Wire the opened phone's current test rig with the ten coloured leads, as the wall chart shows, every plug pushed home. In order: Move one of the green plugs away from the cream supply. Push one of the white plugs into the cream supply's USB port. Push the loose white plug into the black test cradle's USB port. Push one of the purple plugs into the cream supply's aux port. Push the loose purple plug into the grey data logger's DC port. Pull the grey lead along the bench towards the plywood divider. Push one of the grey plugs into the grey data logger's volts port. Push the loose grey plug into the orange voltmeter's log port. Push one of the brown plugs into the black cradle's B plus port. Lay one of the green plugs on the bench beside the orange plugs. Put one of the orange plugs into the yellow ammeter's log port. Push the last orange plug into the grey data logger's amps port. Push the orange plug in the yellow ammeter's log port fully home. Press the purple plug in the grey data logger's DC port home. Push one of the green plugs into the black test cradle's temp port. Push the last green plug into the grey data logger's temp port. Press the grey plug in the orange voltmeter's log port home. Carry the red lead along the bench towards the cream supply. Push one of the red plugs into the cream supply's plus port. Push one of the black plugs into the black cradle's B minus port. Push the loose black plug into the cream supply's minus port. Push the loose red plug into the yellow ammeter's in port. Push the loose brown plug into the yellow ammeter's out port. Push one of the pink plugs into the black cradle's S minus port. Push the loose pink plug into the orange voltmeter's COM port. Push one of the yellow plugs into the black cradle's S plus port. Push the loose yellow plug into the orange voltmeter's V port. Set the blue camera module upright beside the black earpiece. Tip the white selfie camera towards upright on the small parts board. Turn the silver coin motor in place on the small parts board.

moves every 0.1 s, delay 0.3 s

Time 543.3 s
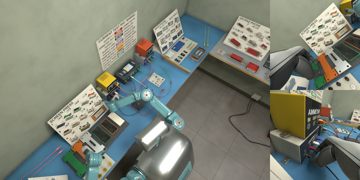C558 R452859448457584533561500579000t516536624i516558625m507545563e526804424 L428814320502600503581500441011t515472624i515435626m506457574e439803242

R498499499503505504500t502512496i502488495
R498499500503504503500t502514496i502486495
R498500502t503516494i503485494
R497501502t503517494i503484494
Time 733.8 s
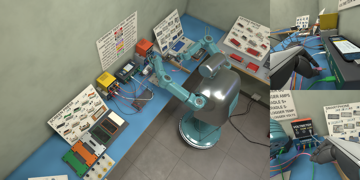C558 R577845545430567475466500594000t516541625i517551626m506545563e677813576 L517859517448583522540500592000t507467624i517449626m506455563e565811460

hold
hold
hold
hold
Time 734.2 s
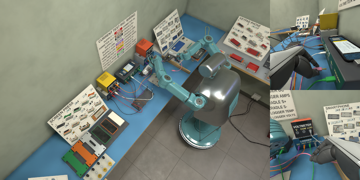C558 R577845545430567475466500594000t516541625i517551625m506545563e677813576 L517859517448583522540500592000t507467624i517449626m506455563e565811460

hold
hold
hold
hold
hold
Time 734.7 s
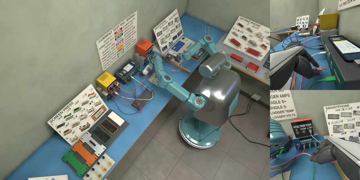C558 R577845545430567475466500594000t516541625i517551625m506545563e677813576 L517859517448583522540500592000t507467624i517449626m506455563e565811460

hold
hold
hold
hold
hold
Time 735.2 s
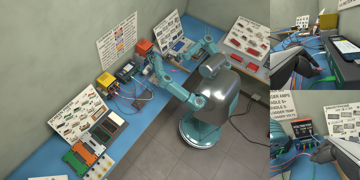C558 R577845545430567475466500594000t516541625i517551625m506545563e677813576 L517859517448583522540500592000t507467624i517449626m506455563e565811460

hold
hold
hold
hold
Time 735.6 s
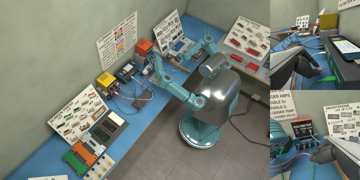C558 R577845545430567475466500594000t516541625i517551625m506545563e677813576 L517859517448583522540500592000t507467624i517449626m506455563e565811460

hold
hold
hold
hold
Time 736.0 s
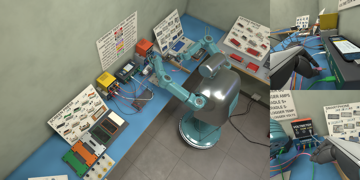C558 R577845545430567475466500594000t516541625i517551625m506545563e677813576 L517859517448583522540500592000t507467624i517449626m506455563e565811460

hold
hold
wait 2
L495500500500499500500
L491499500500498500500
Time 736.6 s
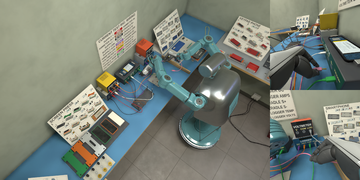C558 R577845545430567475466500594000t516541625i517551625m506545563e677813576 L517859517448583522540500592000t507467624i517449626m506455563e565811460

L492499502
L495499503
L496500503
L496500503
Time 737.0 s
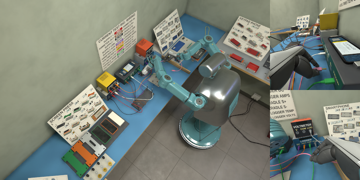C558 R577845545430567475466500594000t516541625i517551625m506545563e677813576 L515859517448583521538500593000t507467624i517449626m506455563e566812462

L496500503
L497500503
L497500502
L497500503
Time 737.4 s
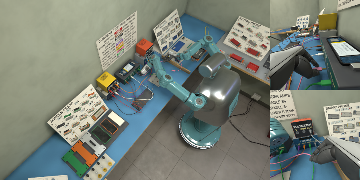C558 R577845545430567475466500594000t516541625i517551625m506545563e677813576 L513859518448583521538500593001t507467624i517449626m506455563e568813463

Lt505488497i502510496
L498501502t504486497i502512496
Lt503485496i502514495
Lt503484496i502515494
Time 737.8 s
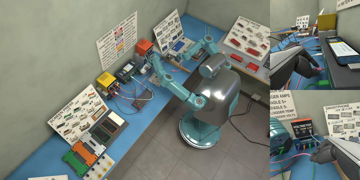C558 R577844544430567475466500594000t516541625i517551625m506545563e677813576 L512858519448583521538500593000t507467624i517449626m506455563e569813465

Lt505486496i503514494
Lt508490498i501507497
L503500497t510489498i501503498
L506500495i499504498
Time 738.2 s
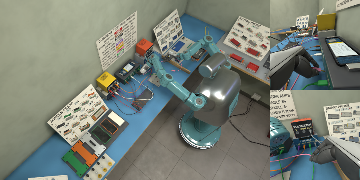C558 R577845545430567475466500594000t516541625i517551625m506545563e677813576 L512859519448583521538500593000t502466623i517452624m506455563e569813465

L507500494t508491498i501507497
L507500493
L505500495
hold
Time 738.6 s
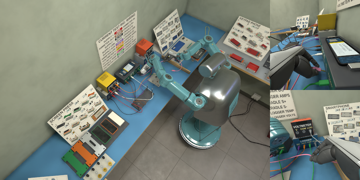C558 R577845545430567475466500594000t516541625i517551625m506545563e677813576 L514859518448583521538500593000t505465624i517448625m506455563e567812463

hold
hold
hold
hold
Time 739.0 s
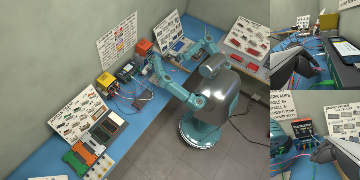C558 R577845545430567475466500594000t516541625i517551625m506545563e677813576 L515859516448583521538500593000t506466624i518449625m506455563e566811461

Lt506492499i500507498
Lt507493499i500506498m500501501
Li500506498m500501502
Lt506493499m500501503
Li501506498m500500503
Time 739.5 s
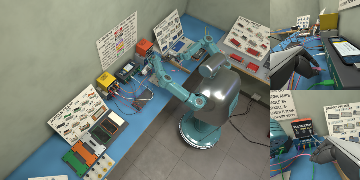C558 R577845545430567475466500594000t516541625i517551625m506545563e677813576 L515859516448583521538500593000t507466624i517447626m506455563e566811461

Lt505493499m500500503
hold
hold
hold
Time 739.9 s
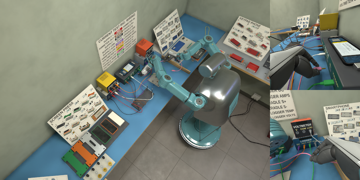C558 R577845545430567475466500594000t516541625i517551625m506545563e677813576 L515859516448583521538500593001t509467625i517447626m506456567e566811461

hold
hold
hold
hold
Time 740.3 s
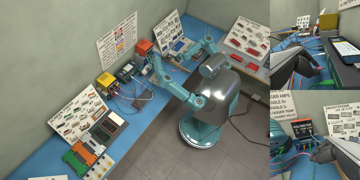C558 R577845545430567475466500594000t516541625i517551625m506545563e677813576 L515859516448583521538500593001t509467625i517447626m506456568e566811461

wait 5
Lt504492498i501507498
hold
hold
Li500508497
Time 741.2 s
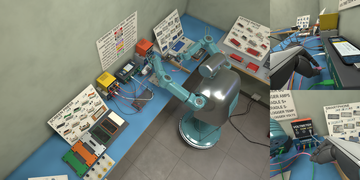C558 R577845545430567475466500594000t516541625i517551625m506545563e677813576 L515859516448583521538500593001t509467625i517447626m506456568e566811461

L500500501
L499501502
L499502504
L498502505
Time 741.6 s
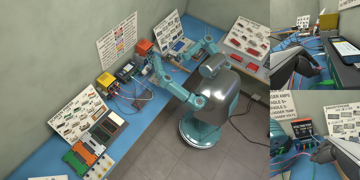C558 R577845545430567475466500594000t516541625i517551625m506545563e677813576 L515859516448583521538500593001t510467625i517447626m506456568e566811461

L497501505
L497500504
L497500503
L497500502
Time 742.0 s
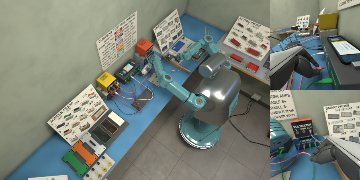C558 R577845545430567475466500594000t516541625i517551625m506545563e677813576 L514859518448583521538500593001t510467625i516447626m506456568e568813463

L497500502
L498500502
L498500502
hold
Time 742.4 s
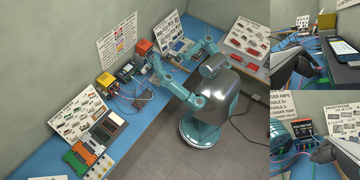C558 R577845545430567475466500594000t516541625i517551625m506545563e677813576 L513859519448583521538500593001t510467625i516447626m506456568e569813465

Lt503491498i502509497m500500499
Lt502490498i502511497m500500498
Lt502489497i502512496m500500497
Lt502488497i502513495
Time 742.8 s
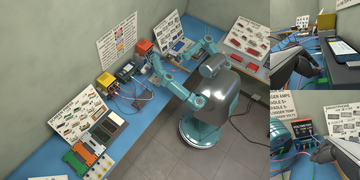C558 R577844545430567475466500594000t516541625i517551625m506545563e677813576 L513859520448583521538500593001t510467624i516446626m506456568e569814466

Lt502487497i502514495m500499498
Lt504489497i502511496m500499498
Lt506492499i501507498
Lt506493499m500500501
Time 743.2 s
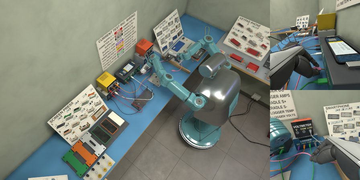C558 R577845545430567475466500594000t516541625i517551625m506545563e677813576 L512859520448583521538500593000t508466624i517448626m506456565e569814466

L501500499m500501502
L502500498m500501503
L504500496
L505499496
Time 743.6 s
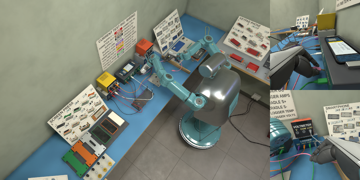C558 R577845545430567475466500594000t516541625i517551625m506545563e677813576 L513859520448583521538500593000t508466625i517447626m506455564e569814465

L505498496
L503498497
hold
hold
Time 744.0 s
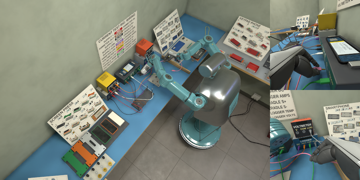C558 R577845545430567475466500594000t516541625i517551625m506545563e677813576 L514859518448582521538500592000t509467625i517447626m506456566e567812463

hold
L501500500502500503500
L501500499505501506500
L501500498507501508500
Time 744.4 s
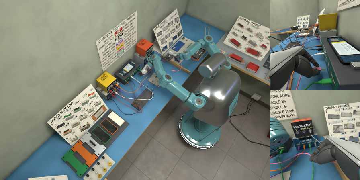C558 R577845545430567475466500594000t516541625i517551625m506545563e677813576 L515859518448583521538500593000t509467625i517447626m506456566e567812463

L501500499507501509500
L501501499507501508500
L501501499506501507500
L500500499504500504500
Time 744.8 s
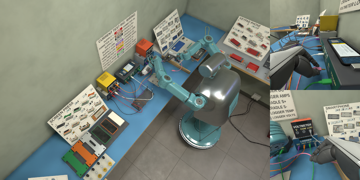C558 R577845545430567475466500594000t516541625i517551625m506545563e677813576 L515858518441576528539497592000t509467625i517447626m506456566e564811458

hold
hold
hold
L499502501
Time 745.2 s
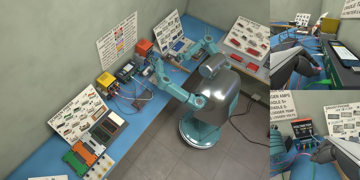C558 R577845545430567475466500594000t516541625i517551625m506545563e677813576 L515858518435568534540493591000t509467625i517447626m506456566e562811456

L498502502
L497502502
L497501502
L497500502
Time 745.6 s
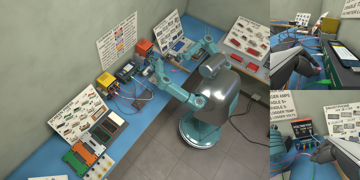C558 R577845545430567475466500594000t516541625i517551625m506545563e677813576 L514859518435568533540493591000t509467625i517447626m506456566e563811457

L497499502
L497500502
L498500502
hold
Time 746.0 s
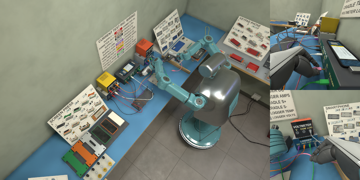C558 R577845545430567475466500594000t516541625i517551625m506545563e677813576 L513859519435569533540493591000t509467625i517447626m506456566e563812458

L499500501
hold
hold
Lt504491498
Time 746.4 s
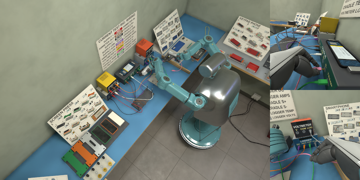C558 R577845545430567475466500594000t516541625i517551625m506545563e677813576 L513859520435568533540493591000t509467625i517447626m506456566e564812458

Lt504490498i501509497
Lt503489497m500500499
Lt504491498i501508497
Lt504492498i500507498
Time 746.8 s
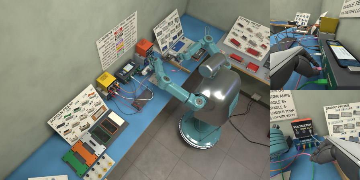C558 R577845545430567475466500594000t516541625i517551625m506545563e677813576 L513859520435568533540493591000t509467625i517447626m506456566e564812458

Lm500500501
L499500501t505492498
L498499502
L497500503
